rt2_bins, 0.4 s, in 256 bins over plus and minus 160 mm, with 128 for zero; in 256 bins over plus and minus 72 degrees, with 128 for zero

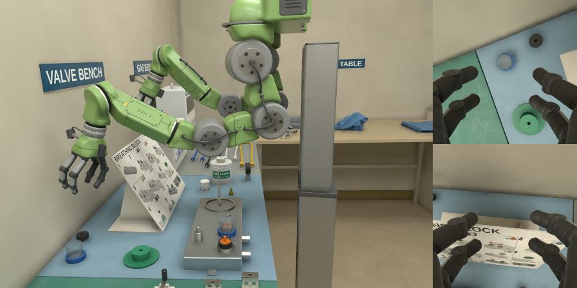R 555 -72 1201, 47 13 -88, 26 -97 0, 58, tips 18 -37 146, 18 37 146, -18 37 147, -18 -37 147. L 534 348 1078, 33 9 -94, -21 -97 -16, 61, tips 18 39 147, 18 -38 147, -18 -38 147, -18 38 147. Base. Camera -48 1115 1407, 23 -94 -25, -97 -23 -3

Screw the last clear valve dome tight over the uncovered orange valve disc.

0 128 128 128 128 128 128 137 128 128 128 128 128 128 128 128 128 128 128 128 126 138 114 139 147 62 130 128 128 128 128 128 128 128 128 128 128 128 128 128 128 128
